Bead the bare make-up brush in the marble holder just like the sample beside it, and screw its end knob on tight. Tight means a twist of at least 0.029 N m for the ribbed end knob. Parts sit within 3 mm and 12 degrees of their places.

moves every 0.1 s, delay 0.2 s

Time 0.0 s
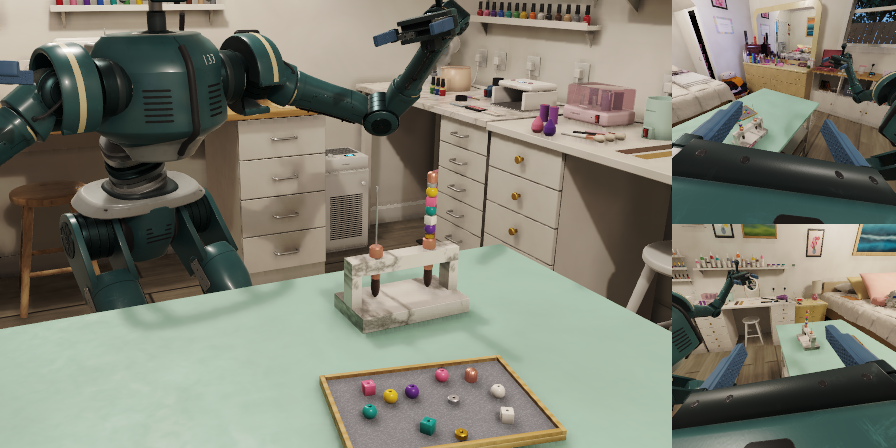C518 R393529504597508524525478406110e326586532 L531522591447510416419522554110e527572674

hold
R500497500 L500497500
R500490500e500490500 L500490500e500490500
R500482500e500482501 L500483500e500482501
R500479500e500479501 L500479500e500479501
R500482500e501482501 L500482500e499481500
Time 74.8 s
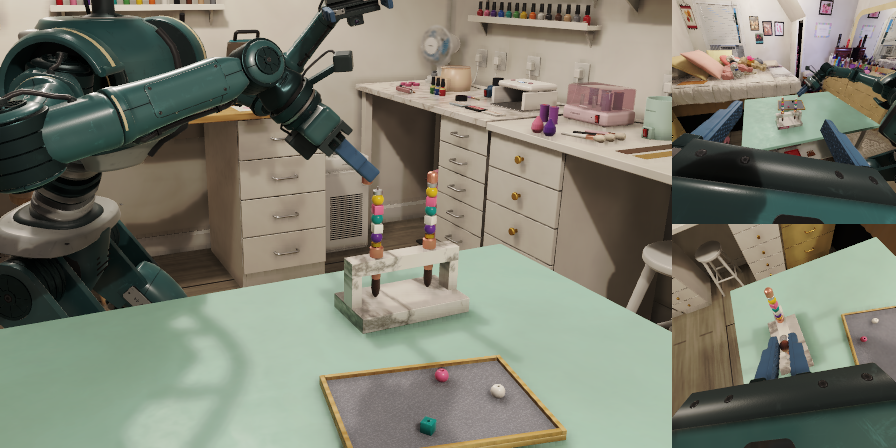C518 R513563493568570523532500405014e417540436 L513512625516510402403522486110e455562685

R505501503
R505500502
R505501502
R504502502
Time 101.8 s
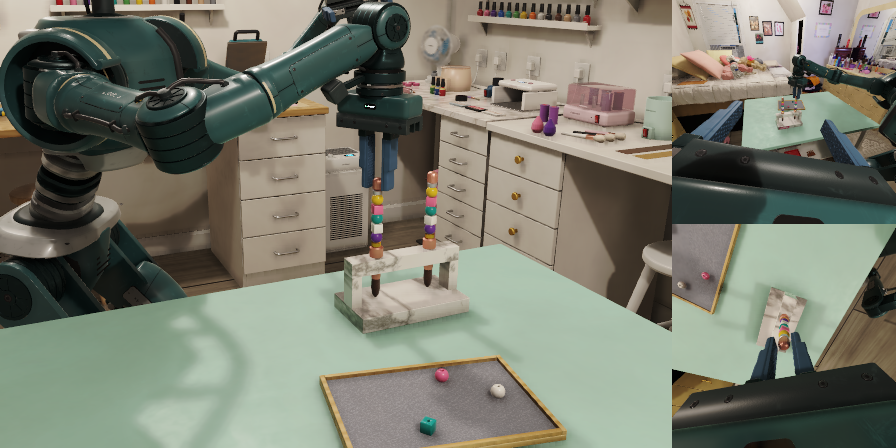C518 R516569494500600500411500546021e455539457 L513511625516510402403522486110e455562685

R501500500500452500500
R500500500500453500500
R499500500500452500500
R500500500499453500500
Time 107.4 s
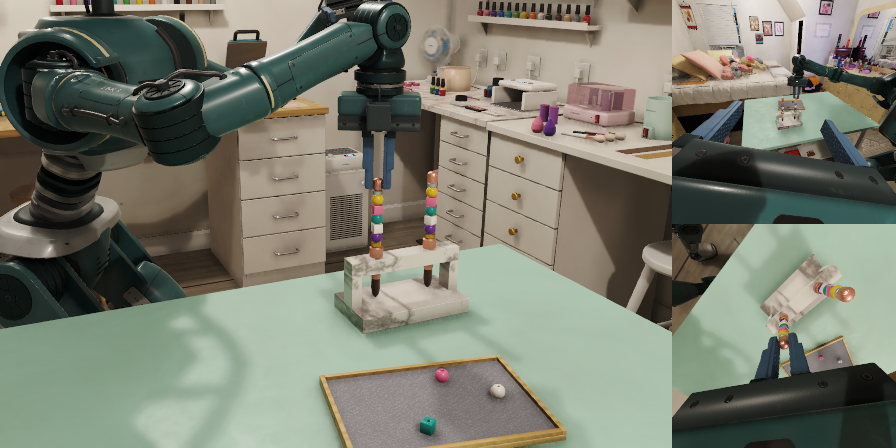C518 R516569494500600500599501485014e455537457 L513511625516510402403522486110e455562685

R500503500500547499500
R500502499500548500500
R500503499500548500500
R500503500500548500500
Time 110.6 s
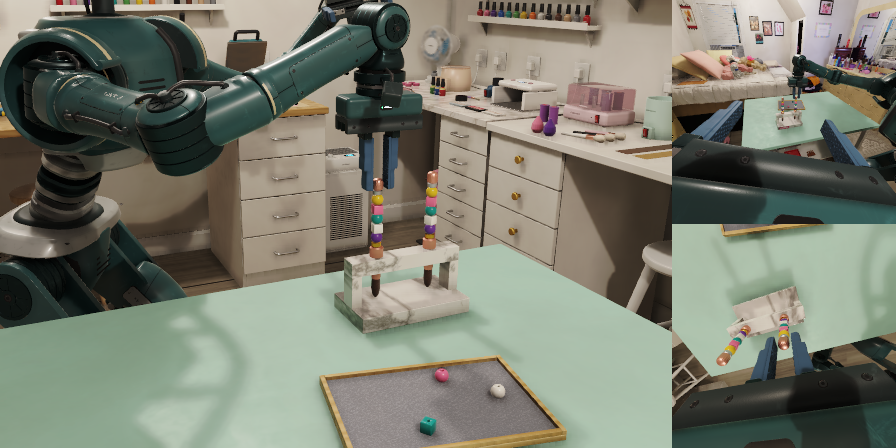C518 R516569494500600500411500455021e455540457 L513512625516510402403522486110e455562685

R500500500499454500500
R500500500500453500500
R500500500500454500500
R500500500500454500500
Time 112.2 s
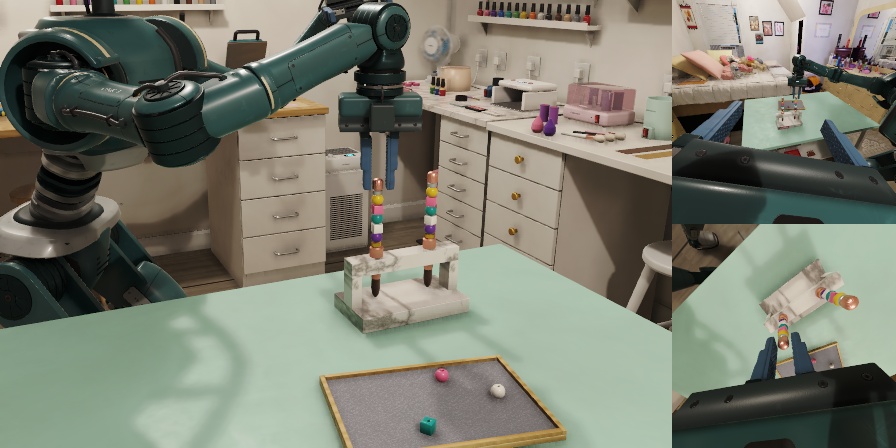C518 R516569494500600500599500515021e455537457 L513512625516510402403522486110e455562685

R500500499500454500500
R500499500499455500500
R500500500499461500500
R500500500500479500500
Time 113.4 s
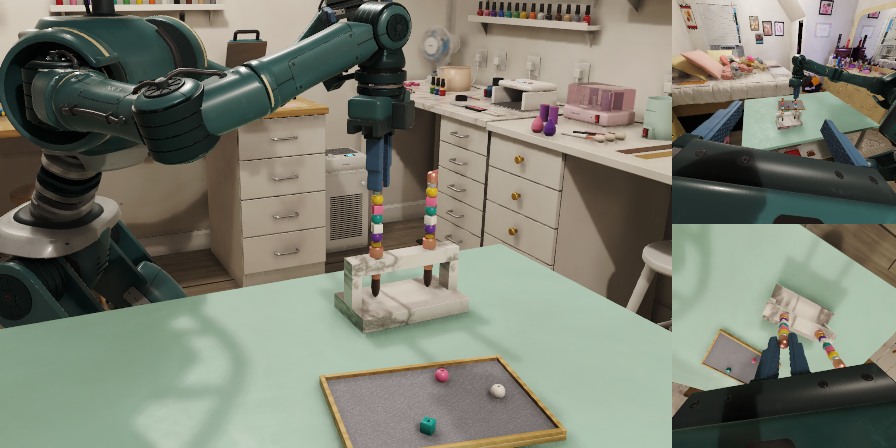C518 R516569493500600500543500590014e455537457 L513512625516510402403522486110e455562685

R500507500
hold
R500507500500501500500
R500507500500516500500
R500507500500535501500
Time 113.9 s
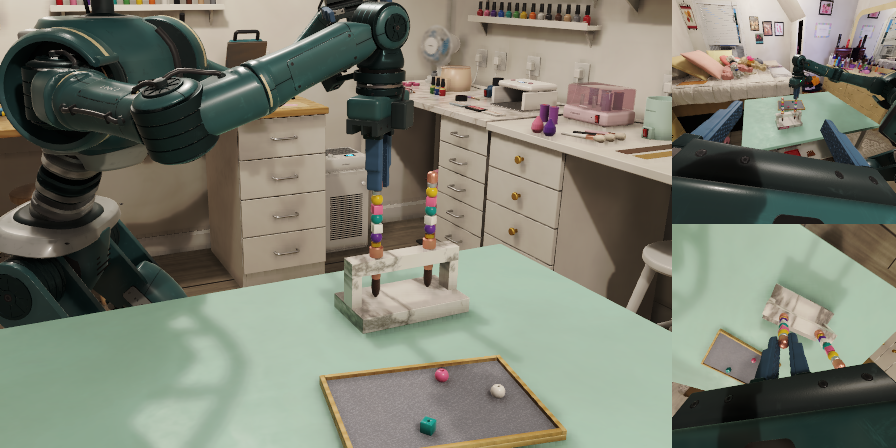C518 R516569494500600500543500590014e455537456 L513511626516510402403522486110e455562685

R500507500500544501500
R500507500501547500500
R500507500501547500500
R500507500501547500500
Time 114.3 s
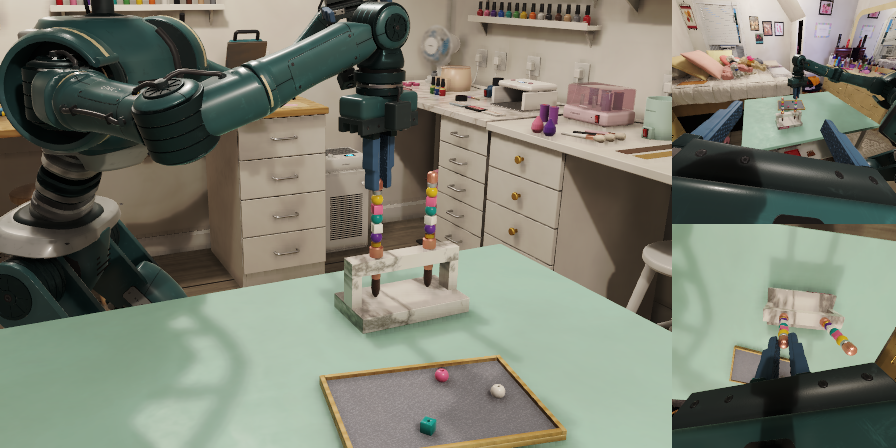C518 R516569494500600500576500565014e455537457 L513512626516510402403522486110e455562685

R501507500500546501500
R501507500500547501500
R500507500500547500500
R500507500500547500500
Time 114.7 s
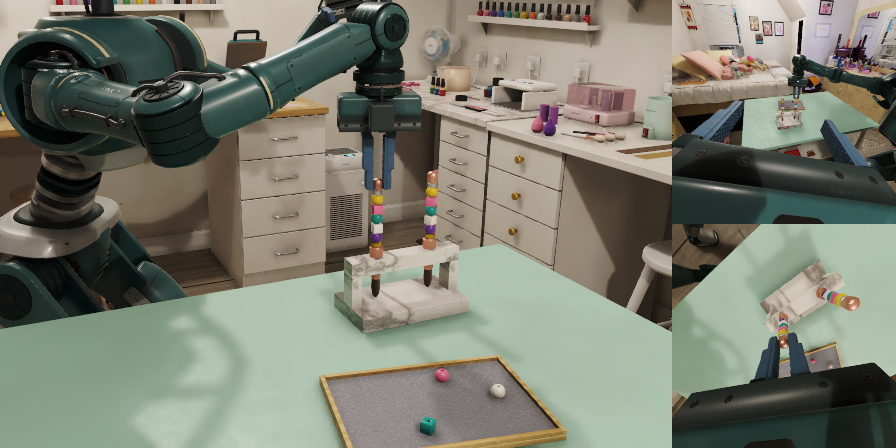C518 R516569493500600500600500500014e455538457 L513511625516510402403522486110e455562685

R501507500501547500500
R501507500501547500500
R500507500500547500500
R500507500500547500500
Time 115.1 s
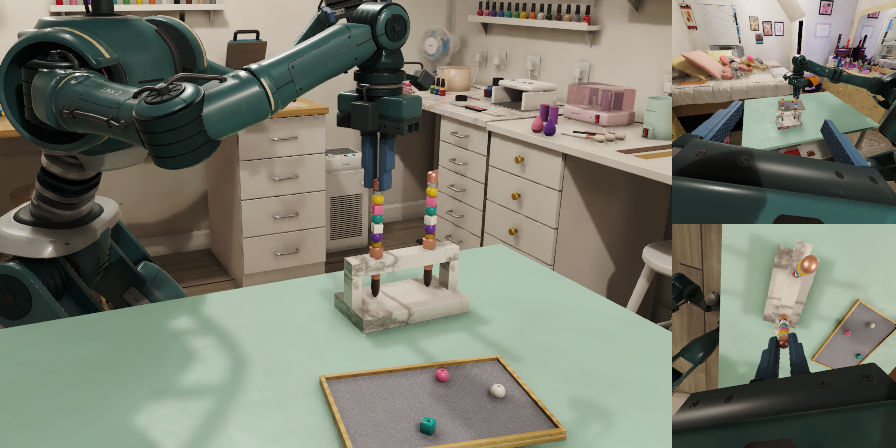C518 R516569493500600500576500435014e455538457 L513511626516510402403522486110e455562685

R501507500500547500500
R501508500500547501500
R501508500500547501500
R500507500500547500500
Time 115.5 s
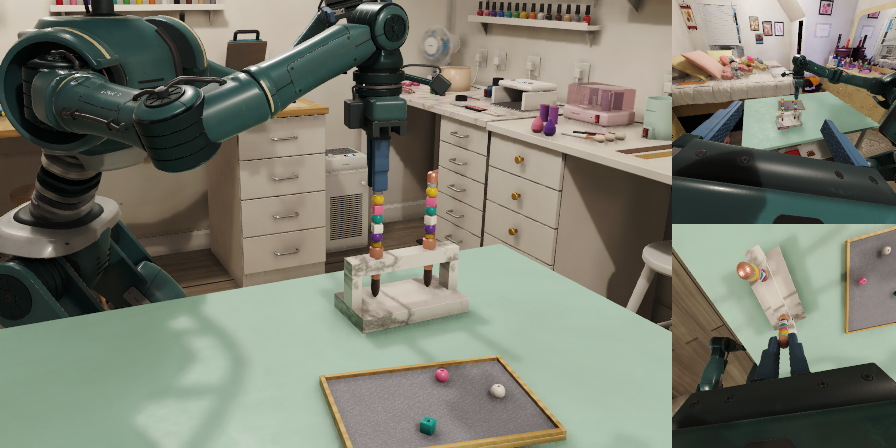C518 R516569494501600500516500401014e455539457 L513511626516510402403522486110e455562685

R500507499500546500500
R501507499501546500500
R501508500501547501500
R501508500500548501500
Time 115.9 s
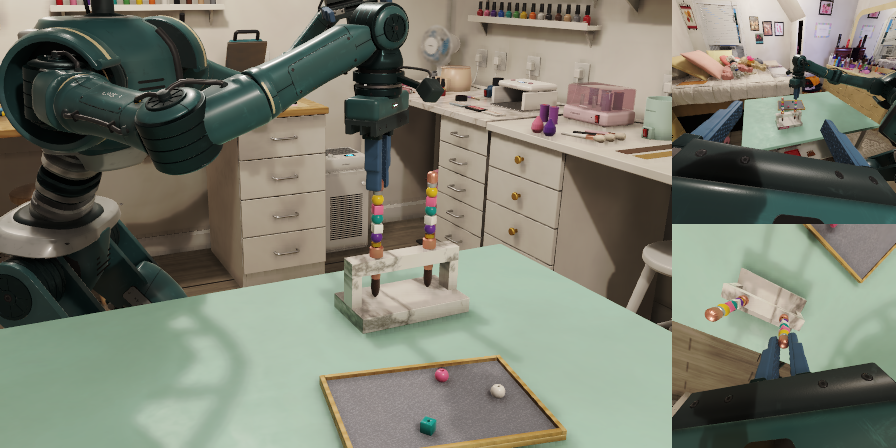C518 R515569494501600500449500414014e455540457 L513511626516510402403522486110e455562685

R500507500500547500500
R500507499500547500500
R501507499501539501500
R501507499500526501500
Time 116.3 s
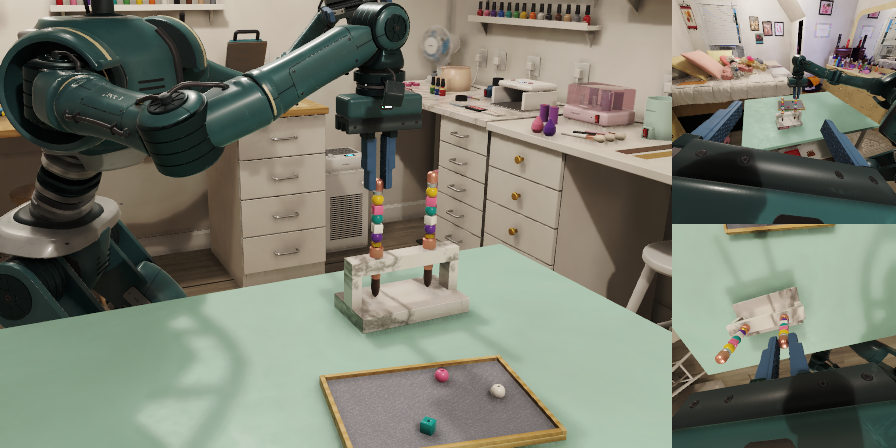C518 R516569494501600500405501468014e456541458 L513511626516510402403522486110e455562685

R501501500500500500500
hold
hold
hold
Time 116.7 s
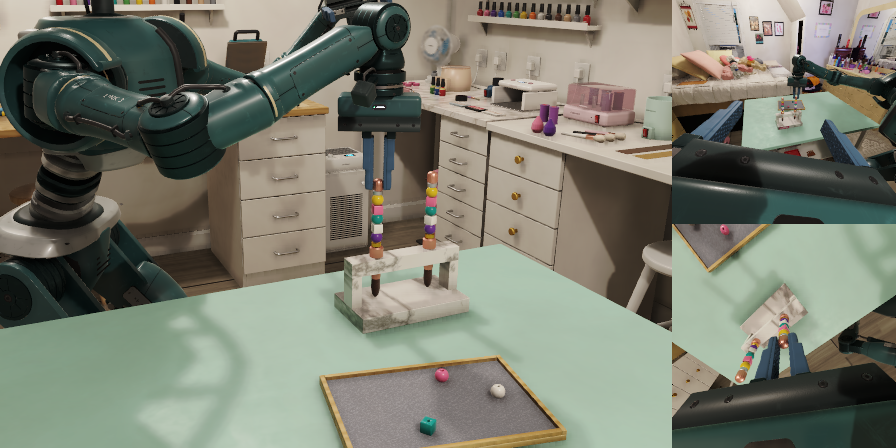C518 R516569494500600500400500500014e456541458 L513512625516510402403522486110e455562685

hold
R500501500500500500512
hold
hold
hold
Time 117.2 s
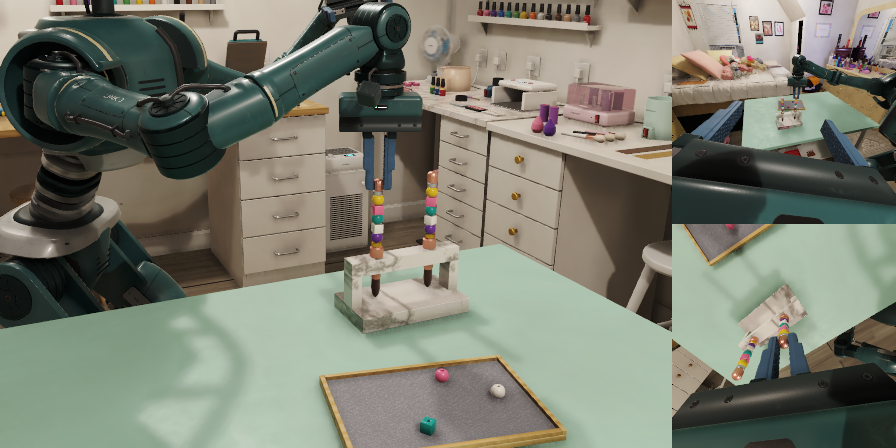C518 R516569494500600500400500497017e456541458 L513511625516510402403522486110e455562685

R500500499500500500504
R500496499
R500489500500500500512e500488499
R497478501e498477497 Le500500500
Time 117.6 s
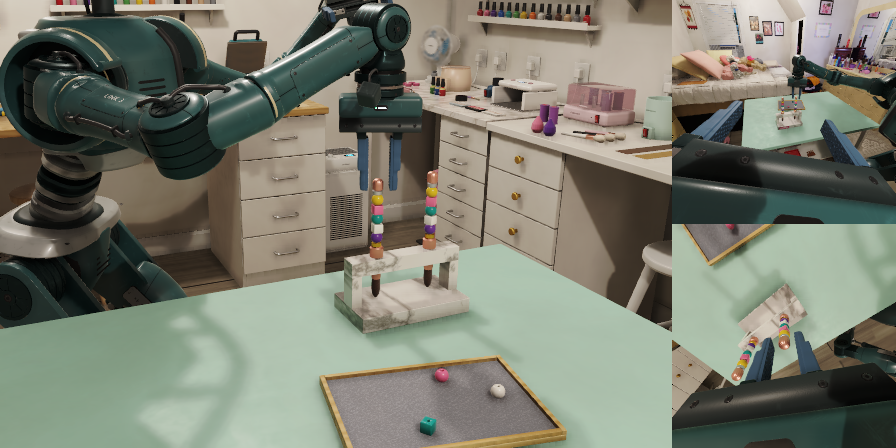C518 R516569494500600500400500497030e456541458 L513511625516510402403522486110e455562685

R493468501500500499520e497471497
R483466503e490471492
R471471504500500500524e481470486
R463477505e475471483
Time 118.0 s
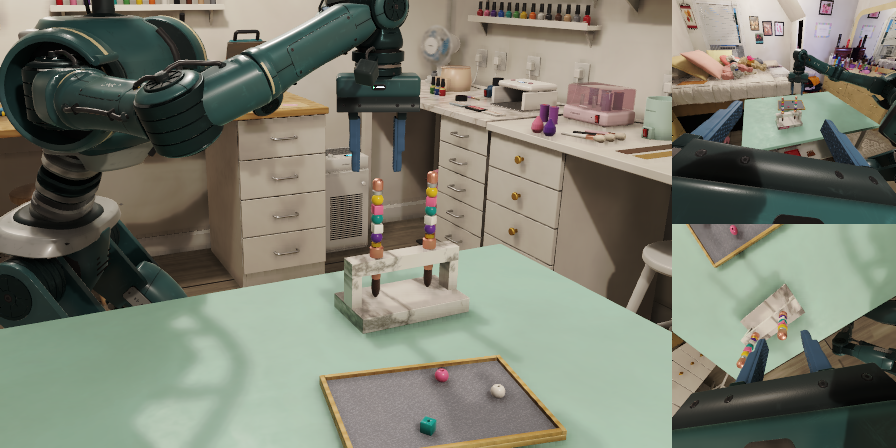C518 R515561494500600500400500497051e455533457 L513511625516510402403522486110e455562685

R461481506500500500512e473472484
R467485505e477478488
R477490503e484485493
R488496502e491490497
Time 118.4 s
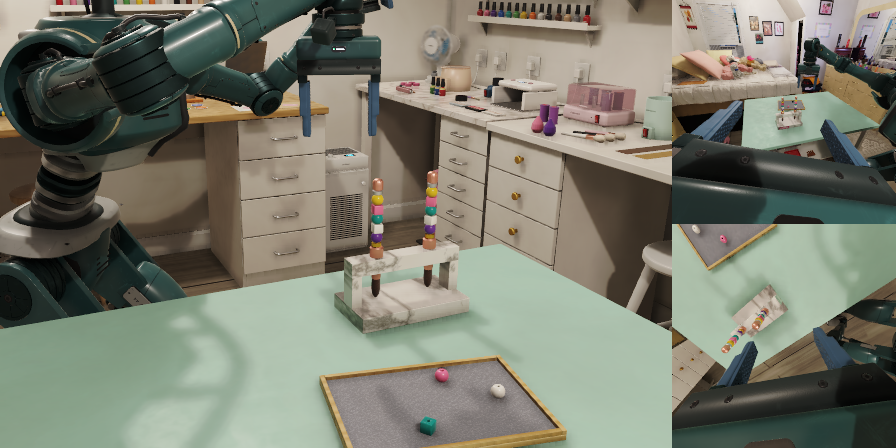C518 R500550496501600500400501497080e446520451 L513511625516510402403522486110e455562685

R496499501e497496499
hold
R500500500
hold
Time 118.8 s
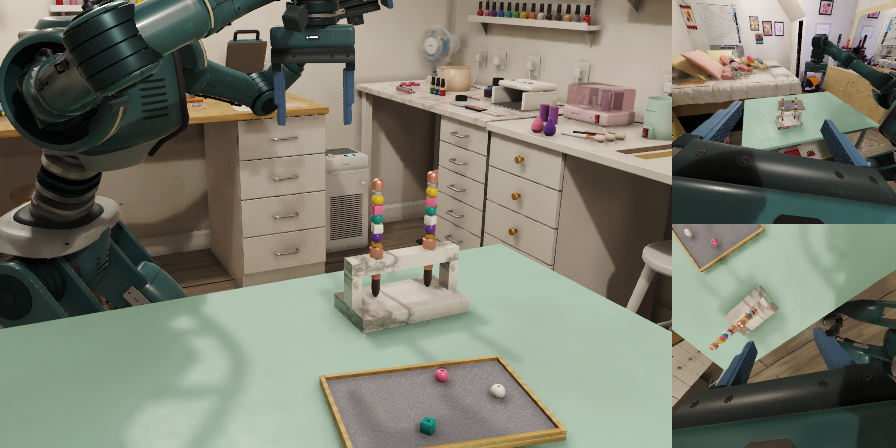C518 R494547497501600500400501497080e441515449 L513511625516510402403522486110e455562685

hold
hold
hold
hold
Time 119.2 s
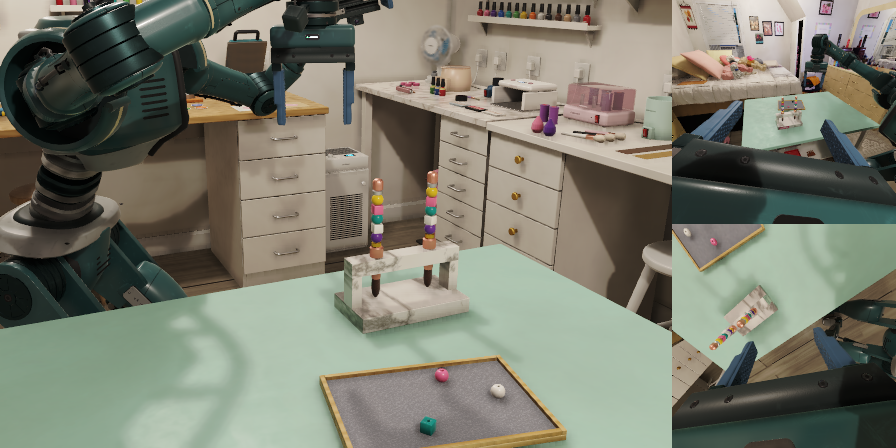C518 R493547497500600500400500497080e441516449 L513512625516510402403522486110e455562685

hold
hold
hold
hold
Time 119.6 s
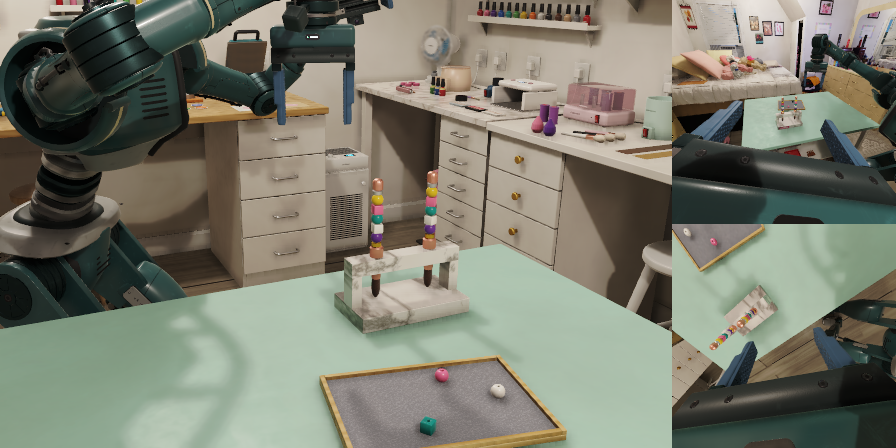C518 R493547497500600500400500497080e441516449 L513512625516510402403522486110e455562685

done
